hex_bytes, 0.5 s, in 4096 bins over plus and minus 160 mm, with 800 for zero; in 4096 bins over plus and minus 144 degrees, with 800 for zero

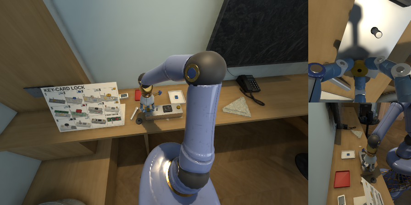R -41 613 436, 1 100 0, -1 0 -100, 21, tips 0 -19 146, 16 8 146, -16 10 146. Camera 701, 0 78 63, 100 0 0

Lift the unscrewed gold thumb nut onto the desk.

79874E6368047FF96CF52800800800800800800800800800
